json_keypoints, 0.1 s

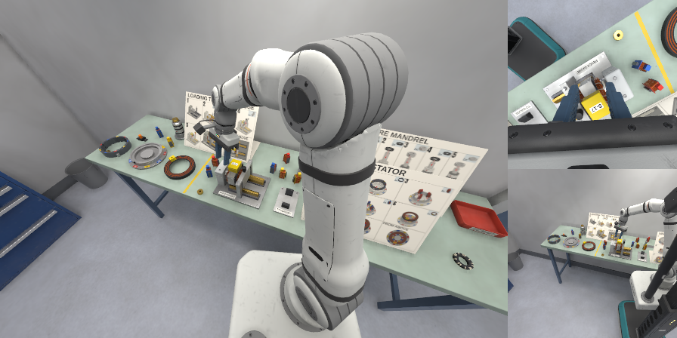R 436 309 227, -14 16 -98, 67 74 2, 37. Base. Head 4 49. Camera 1 156 684, 65 5 -76, 8 -100 0
{"arm": {"points": [452.9, 289.7, 343.9, 416.3, 287.7, 226.1, 454.8, 329.9, 227.3]}, "base": [0.0, 0.0, 0.000], "head": [0.078, 0.861]}

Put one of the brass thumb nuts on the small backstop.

{"arm": {"points": [449.8, 326.2, 332.8, 422.2, 307.4, 214.1, 439.6, 361.8, 215.2]}, "base": [0.0, 0.0, 0.001], "head": [0.075, 0.861]}
